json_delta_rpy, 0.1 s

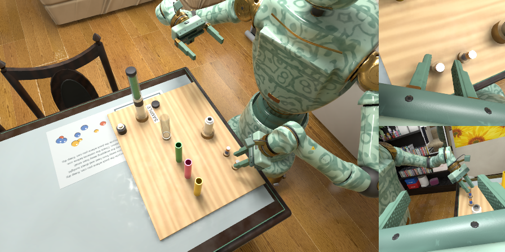R 398 -198 1028, 6 99 -11, 100 -6 -4, 110. L 510 95 792, 36 -40 -84, -74 -67 0, 34. Base. Camera 891 238 1568, -38 -39 -84, -74 68 2

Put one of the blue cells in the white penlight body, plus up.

{"left": {"position": {"x": -0.2, "y": 0.1, "z": -3.4}}}
